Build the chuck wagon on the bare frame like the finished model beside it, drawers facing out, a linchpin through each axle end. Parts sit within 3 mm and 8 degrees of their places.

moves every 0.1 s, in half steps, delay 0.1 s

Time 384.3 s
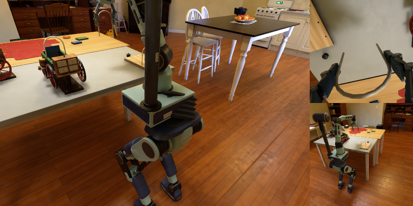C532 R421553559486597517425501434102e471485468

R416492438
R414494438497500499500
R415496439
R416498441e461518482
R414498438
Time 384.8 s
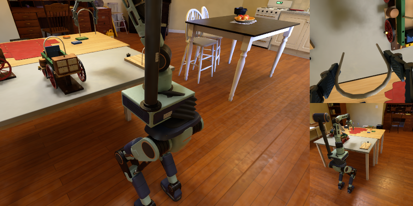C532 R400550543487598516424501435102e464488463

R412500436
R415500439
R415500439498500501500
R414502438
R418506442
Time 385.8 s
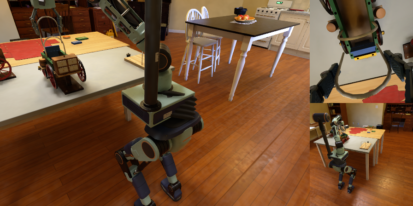C532 R358559512488598516423501436102e442503458

R500534500
R501514502
hold
hold
hold
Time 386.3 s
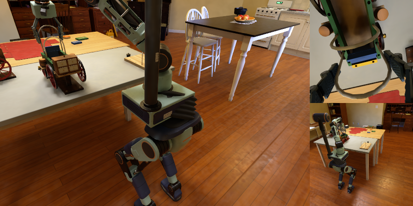C532 R357568512487598516424501436102e442504455

R500504500498500501500
R499510498497500499500
R499518498
R500526500
R500528500
R500528500
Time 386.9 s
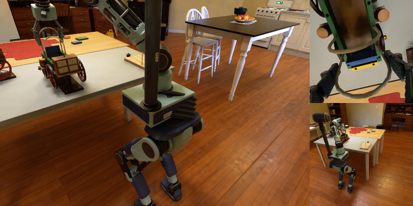C532 R357572512488598515424500436102e441504455

R500528500
R500526500
R500522500
R500518500
hold
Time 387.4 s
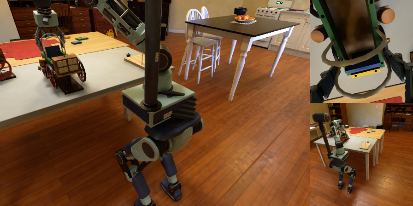C532 R358579512488598515424500436102e441505455

hold
hold
R500502500500500500513
hold
hold
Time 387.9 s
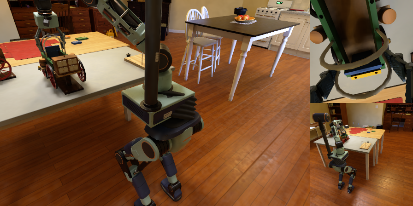C532 R357580512487598515424500436109e440505454

hold
R501484497
R502460496
R504432495
R506412494
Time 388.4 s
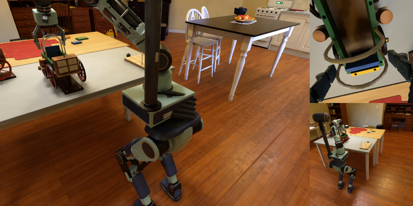C532 R358574511487598515424500435116e441504454

R511410498
R517426506
R527446521e514488508
R543466540500502500500e519484508
R557480557
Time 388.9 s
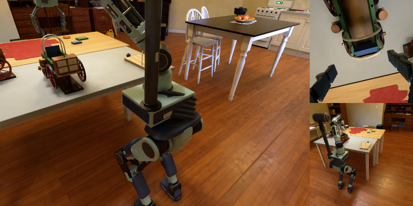C532 R363554514487598515424500436116e445501457

R568486571503502501500
R571492576503504501500
R570496574503504501500
R574500577503504501460
R575500578503504501460
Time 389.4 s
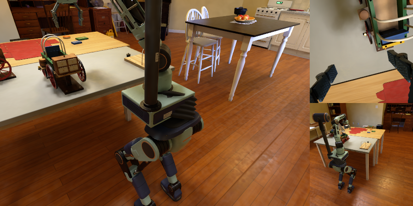C532 R381552534487598517422500438116e454494461

R574502577503504501460e521490520
R572504578503504501460e519492519
R571506576504504502460e517494525
R572508578504504502500
R574510577503504501500
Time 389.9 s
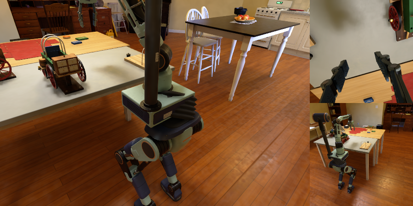C532 R401553555485597520419500441058e460491468

R571512576503504501500
R571518576503504501500
R571520576503504501500
R569524575504504502500
R569528575505504501500
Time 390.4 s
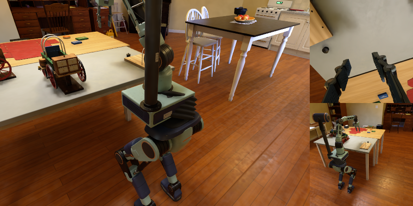C532 R421557576485596522417500444053e464492478

R569536575504504500500e500518542
R567540572503504501500
R563548570503504501500
R562554568504504502500
R556564562504504502500
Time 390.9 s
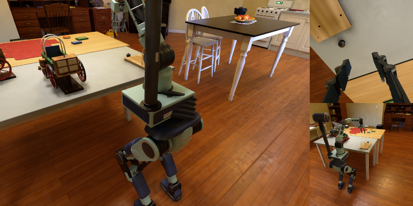C532 R439569596484596525415500447053e466497491

R550574556504504502500
R543582549503504501500
R533588539503504501500e494532536
R523592531505504501500e491530528
R511584519504504502500e492526521
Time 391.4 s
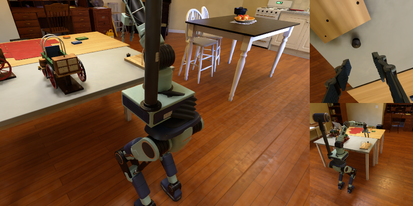C532 R451591610483595527414499450053e467505504

R508566509503504501500e494520517
R503546505
R499524503
R500512500
hold
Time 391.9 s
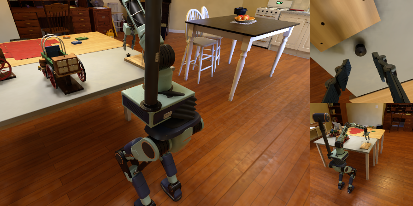C532 R452605612484594529413500451053e466510508

hold
hold
hold
R498520504
R495542508
R495552508
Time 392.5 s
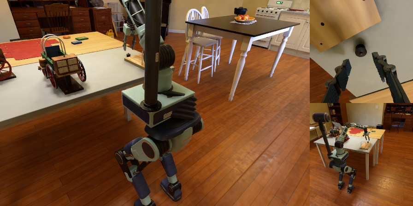C532 R452606612484594529413500451053e465511509

R497550507
R496536505501500502500
R498522504
R499510503
hold
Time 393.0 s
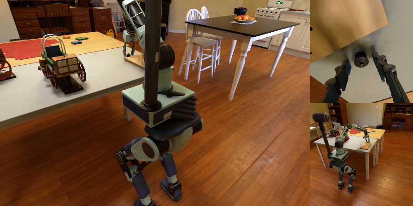C532 R451617614483594529413499451053e465516513

hold
R500498500500500500468
hold
R500500500
hold
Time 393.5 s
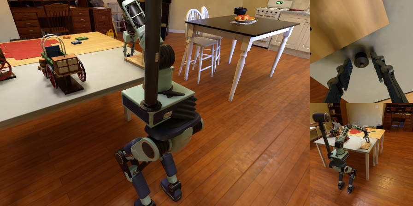C532 R451618614483594529413499451041e465516513

hold
hold
hold
hold
R499476498
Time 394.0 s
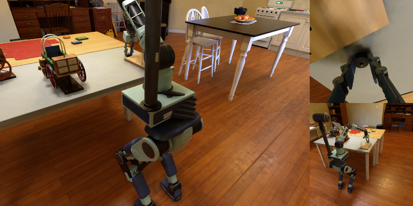C532 R451618614483594530413500451031e465516513

R498446497
R495418491500502500500
R487408482500506500500e492466463
R475402471499508498500e485464451
R466404460499508498500e486462445
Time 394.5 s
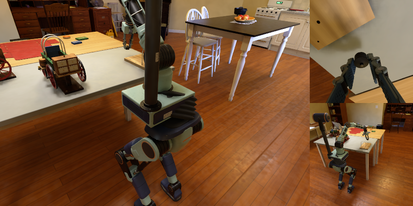C532 R449602612483594530412499453031e465509507

R460416449499510498500e486462441
R455426441498510501500e486464438
R448434433498510501500
R447444427499510498500
R444452422499510498500
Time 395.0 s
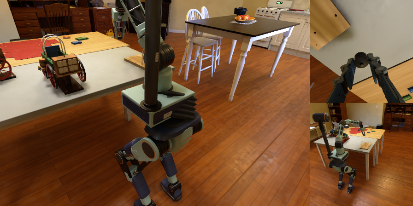C532 R437578595487594531407500462031e461499490

R443458417498512501500
R444464415498512501500
R446470414499510498500
R445474409499510498500e498484431
R449476407497510499500e499488433
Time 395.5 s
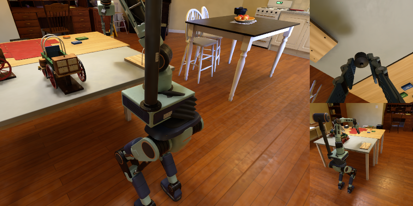C532 R421567572491594532404501472031e461491470

R452480408498510501500
R452486405500510500500
R453488402499512498500
R457490405499512498500
R459492401498510501500
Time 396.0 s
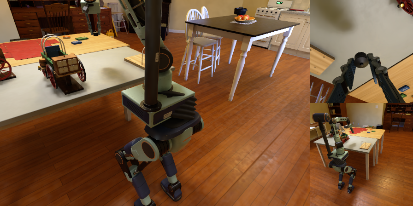C532 R409563545495594533402501483031e463488452

R463494399498510501500e509498445
R464494398499510498500
R464498398499510498500
R467498399500512500500
R469500395498512501500
